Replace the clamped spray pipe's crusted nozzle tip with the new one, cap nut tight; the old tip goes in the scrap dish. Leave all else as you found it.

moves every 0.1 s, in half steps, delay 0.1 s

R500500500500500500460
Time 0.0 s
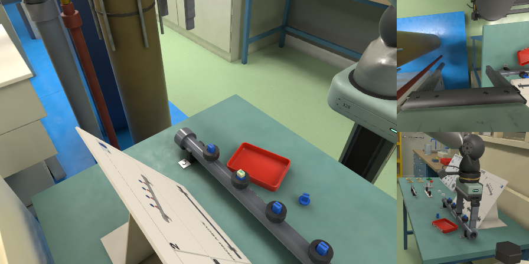C543 R480573435500600500560500420110e567491424

R504502485500514500460
R511504460500536500460
R520504434500556500478
R525506418500572500500
R528508407500584500500
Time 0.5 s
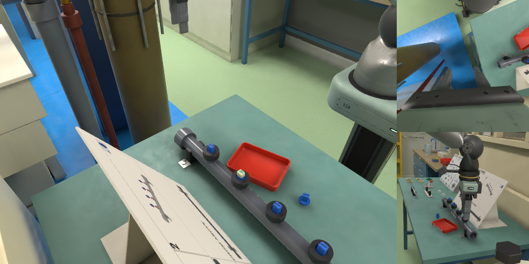C543 R483574425500600500532500405052e569489419

R531508397500594500500
R534510391500598500500
R534510391500600500500
R532510393498600499500
R531508391498598499500
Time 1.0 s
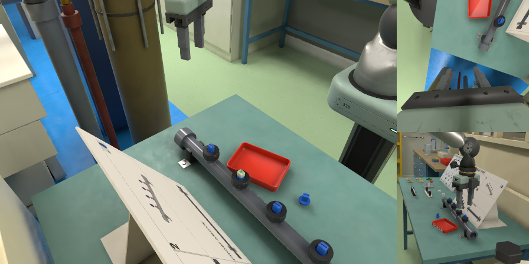C543 R492577396500600500445500417052e575486407

R532510390500600500500
R534510391500600500500
R534510391500598500500
R531510391500598500500
R531516391500600500500
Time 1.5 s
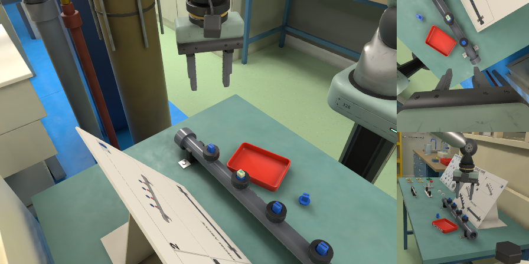C543 R501580365500600500400500495052e579486395

R533524395499600502500
R528536407499592502500
R522548428500582500500
R515554453500560500500
R508552473499534502500
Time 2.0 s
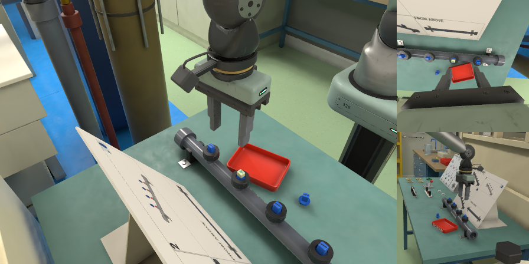C543 R508589341500600501431500572052e581491380

R504546488499516502500
R501540496500506500500
R500526500
R499510502
hold
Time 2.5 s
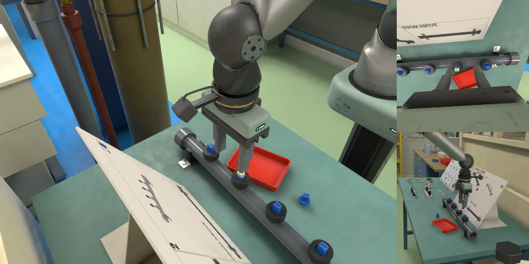C543 R509599338500600500439500579052e578495374

R500500500
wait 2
R509510495e507502488
R519522489e513506477
R523532488e515512471
R518538491e511514470
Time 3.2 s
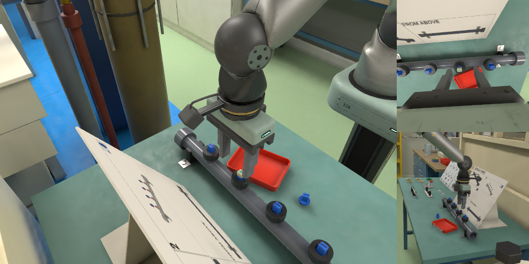C543 R511603337500600500439500579052e580495371

R511540493e502514476
R503536497
R500530500
R500520500
R502510501
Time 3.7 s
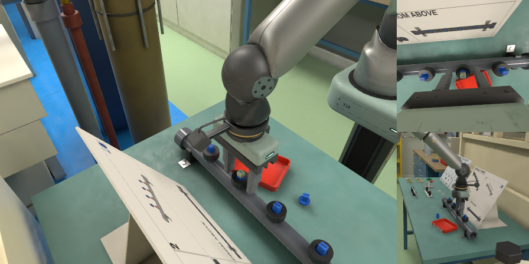C543 R513612336500600500439500579052e580499366

hold
R500500500
R498500499500500500460
R500500500500500500460
R500500500500500500460
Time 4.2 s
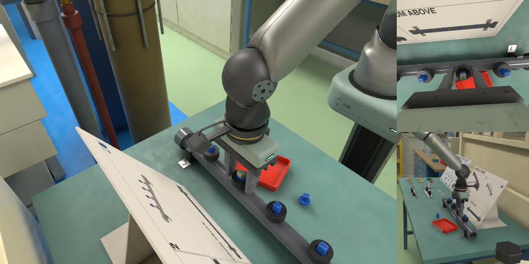C543 R513613336500600500439500579034e579500365

R500500500500500500490
R500500500500492500490
R500500500500454500490
R500500500500412500500
R500500500500394500500
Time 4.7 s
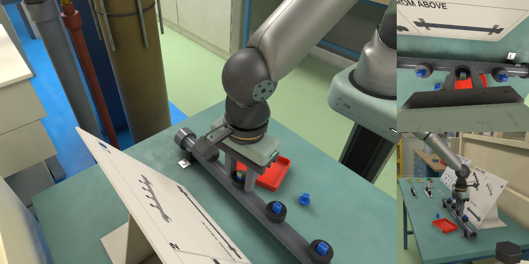C543 R513613336500600500422500562033e579499366

R500500500500392500500
R500498500500392500500
R500498500500392500500
R500498500500392500500
R500498500500392500500
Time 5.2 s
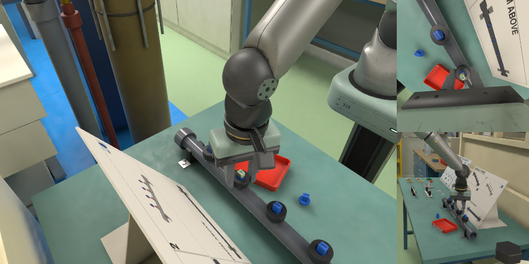C543 R513613336500600500407500464033e573498374

R500498500500390500500
R500498500500390500500
R500498500500392500500
R500498500501392498500
R500498500501392498500e475504531
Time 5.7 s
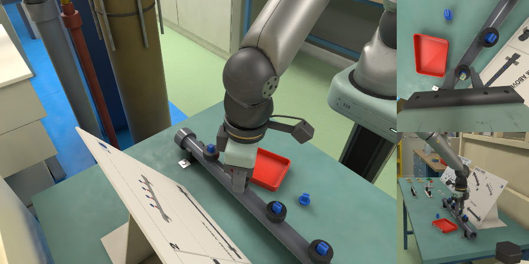C543 R513613336500600500484500401033e568497381

R500498500500390500500
R498498499500390500500
R498498499500392500500
R498496499500392500500
R498496499500392500500
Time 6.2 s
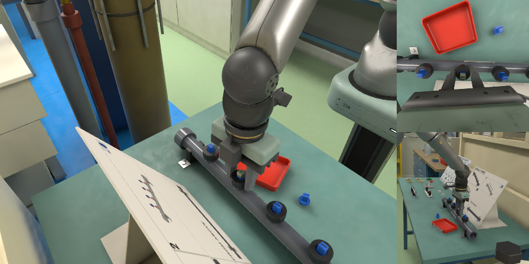C543 R513613336500600500577500436033e562498388

R498496499500392500500
R498496499500390500500
R500496500500390500500
R501496498500392500500
R501496498500392500500e472514532
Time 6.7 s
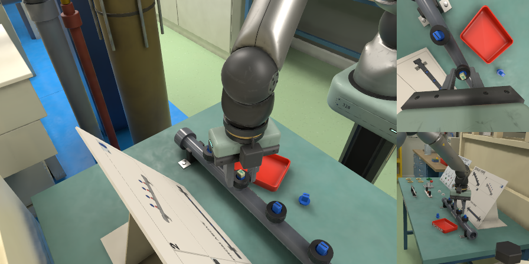C543 R513612336500600500594500534033e556500395

R501496498500392500500
R501496498500392500500
R501496498500390500500
R501496498500390500500
R501496498500392500500
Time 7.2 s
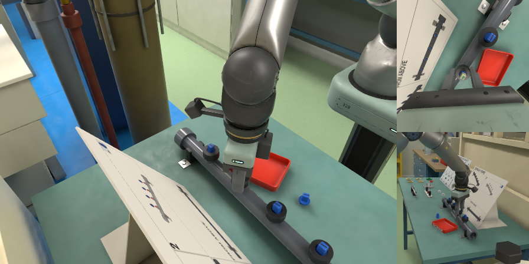C543 R513612336500600500518500598033e549505403

R501496498500392500500
R500494500501392498500
R500494500501390498500
R500494500500398500500e473530530
R500494500500438500500
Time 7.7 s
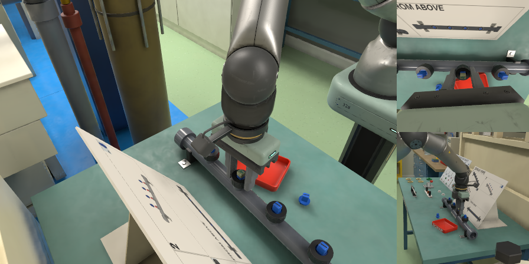C543 R513612336500600500424500565033e542511411

hold
R500494500500498500500
hold
R500494500500500500512
hold
hold
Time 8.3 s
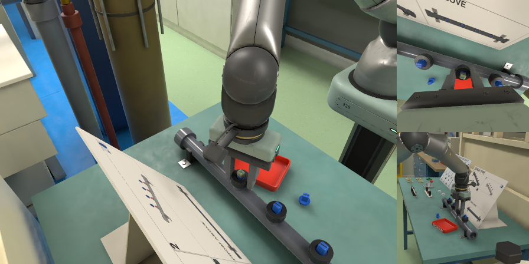C543 R513612336500600500414500551033e540514413

hold
R502502501500508500500
R502502501500546500500
R500502500498586499500
R500500500500604500500
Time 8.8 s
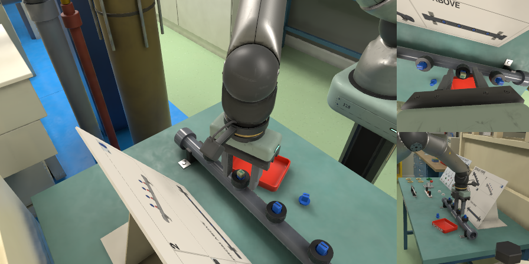C543 R513612336500600500423500563045e541513412

R500500500500610500500
R501500498500610500500
R500500500500608500500
R500500500500608500500
R500500500500608500500
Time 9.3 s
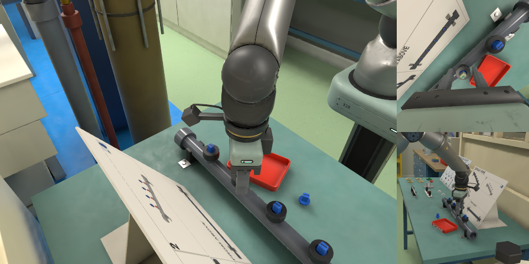C543 R513612336500600500514500599045e548505404

R500500500500608500500
R500500500500608500500e522488476
R500500500500608500500
R500500500500610500500
R500500500500610500500
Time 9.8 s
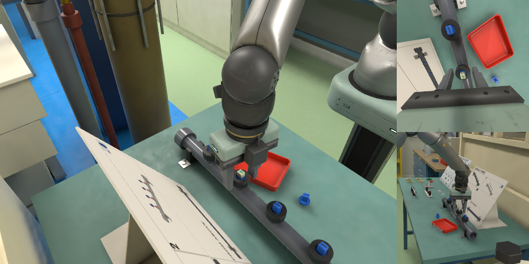C543 R513612336500600500592500538045e555501397

R499500502501608498500
R500500500500608500500
R501500498500608500500
R500500500500608500500
R499500502500608500500
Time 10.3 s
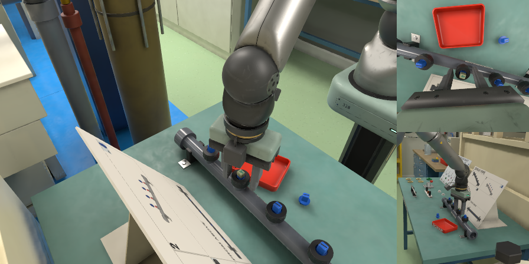C543 R513612336500600500579500439045e562498389

R500500500500608500500
R500500500500608500500
R500500500500608500500e515498478
R500500500500608500500
R500500500500608500500
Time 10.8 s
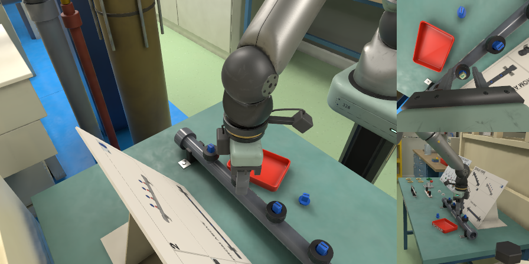C543 R513612336500600500488500401045e567497382

R501500498500608500500
R500500500500610500500
R500502500500610500500
R500502500500608500500
R502500501500608500500
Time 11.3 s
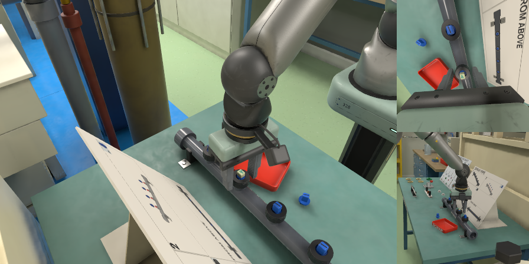C543 R513612336500600500408500461045e573497375

R500500500500608500500
R500500500500608500500
R500500500500608500500e516506477
R500500500500600500500
R500500500500562500500
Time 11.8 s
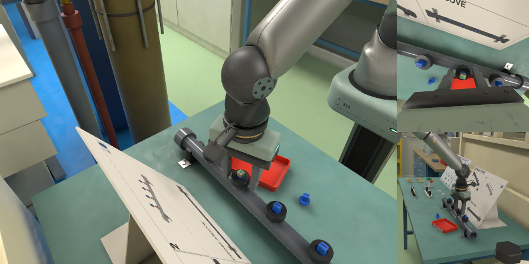C543 R513612336500600500420500559045e578499368

R500500500502522501500
hold
hold
R500500500500498500460
R500500500500498500460
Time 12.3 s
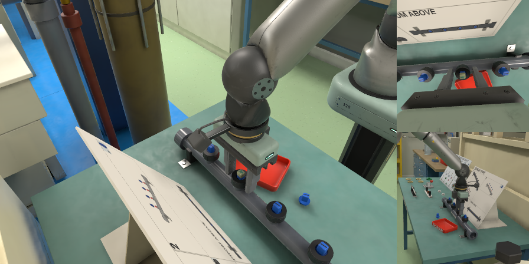C543 R513612336500600500440500580045e580499365

R500500500500500500466
hold
R500500500500492500500
R500500500500454500500
R500500500500412500500
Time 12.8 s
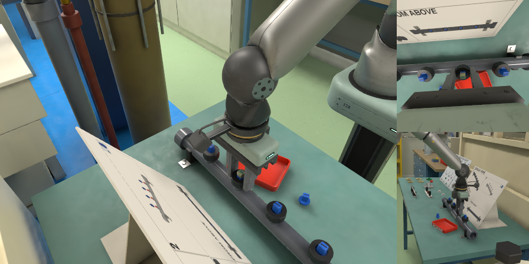C543 R513612336500600500437500578032e580499366

R500500500500394500500
R500500500500392500500
R500500500500392500500
R500500500500392500500
R500500500500392500500
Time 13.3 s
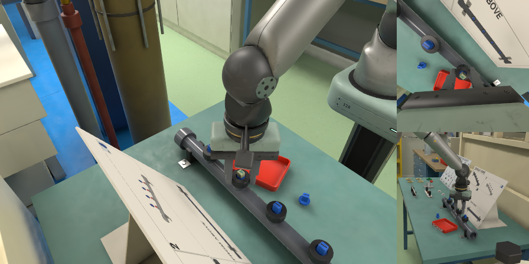C543 R513612336500600500400500495032e575498372

R500500500500390500500
R500500500500390500500
R500498500500392500500e476500530
R500498500500392500500
R500498500500392500500
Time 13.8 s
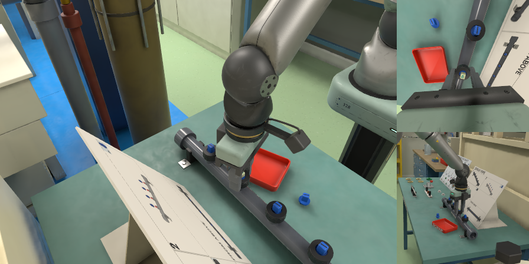C543 R513612336500600500454500411032e569497380

R500498500500392500500
R500498500500390500500
R500498500500390500500
R500498500500392500500
R500498500500392500500
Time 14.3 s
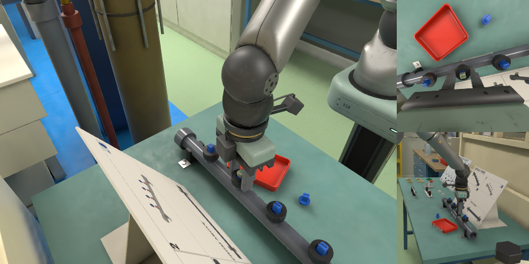C543 R513612336500600500554500416032e563498387

R500498500500392500500
R500498500500392500500e475508531
R500498500500390500500
R500498500500390500500
R500496500500392500500
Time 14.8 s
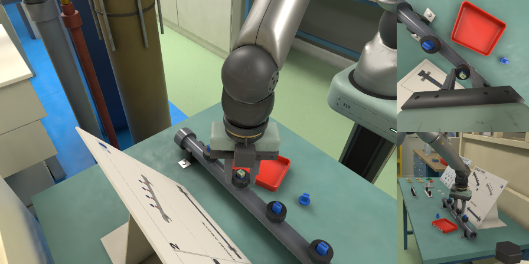C543 R513612336500600500600500504032e557500394

R500496500500392500500
R500496500500392500500
R500496500500392500500
R500496500500390500500
R500496500500390500500e471522533
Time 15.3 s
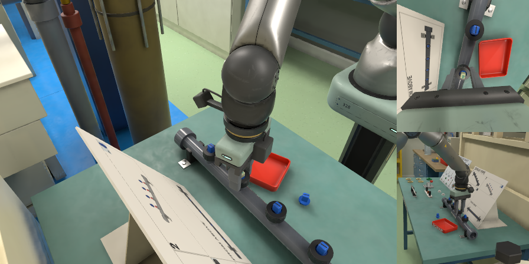C543 R513612336500600500548500588032e551503402

R500496500500392500500
R500496500498392499500
R500496500500390500500
R500496500500392500500
R500496500500400500500
